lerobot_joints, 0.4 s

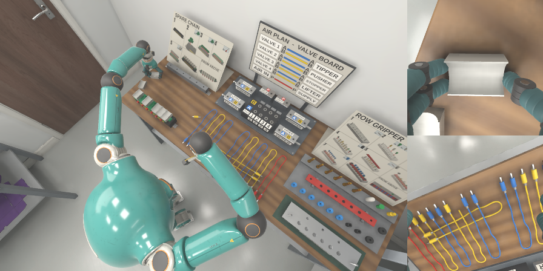R joints 126 39 -55 103 112 -108 8, 372 11 1087, 0 0 -100, 0 100 0, 126, tips 0 -75 146, 12 74 147, -12 74 147. L joints -55 125 31 44 -37 71 -82, 404 715 878, -1 2 -100, 72 -70 -2, 53, tips 0 36 146, 12 -34 147, -12 -33 147. Torso joints 405. Base. Camera 305 -184 1905, 14 34 -93, 86 -51 -6
{"right_j1.pos": 126.3, "right_j2.pos": 39.1, "right_j3.pos": -55.3, "right_j4.pos": 102.8, "right_j5.pos": 112.2, "right_j6.pos": -108.5, "right_j7.pos": 8.3, "right_grip.pos": 100, "right_thumb_x.pos": 0.0, "right_thumb_y.pos": -74.9, "right_thumb_z.pos": 145.6, "right_index_x.pos": 11.5, "right_index_y.pos": 73.6, "right_index_z.pos": 146.7, "right_middle_x.pos": -11.5, "right_middle_y.pos": 73.6, "right_middle_z.pos": 146.7, "left_j1.pos": -55.3, "left_j2.pos": 125.3, "left_j3.pos": 31.0, "left_j4.pos": 44.4, "left_j5.pos": -37.1, "left_j6.pos": 71.3, "left_j7.pos": -82.4, "left_grip.pos": 42, "left_thumb_x.pos": 0.0, "left_thumb_y.pos": 36.5, "left_thumb_z.pos": 145.6, "left_index_x.pos": 11.5, "left_index_y.pos": -34.4, "left_index_z.pos": 146.7, "left_middle_x.pos": -11.5, "left_middle_y.pos": -33.3, "left_middle_z.pos": 146.7, "t1.pos": 405.4, "forward.pos": 0.0, "left.pos": 0.0, "turn_left.pos": 0.0}

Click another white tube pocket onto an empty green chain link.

{"right_j1.pos": 126.3, "right_j2.pos": 39.1, "right_j3.pos": -55.3, "right_j4.pos": 102.8, "right_j5.pos": 112.2, "right_j6.pos": -108.5, "right_j7.pos": 8.3, "right_grip.pos": 100, "right_thumb_x.pos": 0.0, "right_thumb_y.pos": -74.9, "right_thumb_z.pos": 145.6, "right_index_x.pos": 11.5, "right_index_y.pos": 73.6, "right_index_z.pos": 146.8, "right_middle_x.pos": -11.5, "right_middle_y.pos": 73.6, "right_middle_z.pos": 146.8, "left_j1.pos": -51.9, "left_j2.pos": 124.7, "left_j3.pos": 30.3, "left_j4.pos": 44.1, "left_j5.pos": -39.2, "left_j6.pos": 73.5, "left_j7.pos": -81.9, "left_grip.pos": 31, "left_thumb_x.pos": 0.0, "left_thumb_y.pos": 33.0, "left_thumb_z.pos": 145.4, "left_index_x.pos": 11.5, "left_index_y.pos": -32.0, "left_index_z.pos": 146.5, "left_middle_x.pos": -11.5, "left_middle_y.pos": -31.1, "left_middle_z.pos": 146.6, "t1.pos": 405.4, "forward.pos": 0.0, "left.pos": 0.0, "turn_left.pos": 0.0}
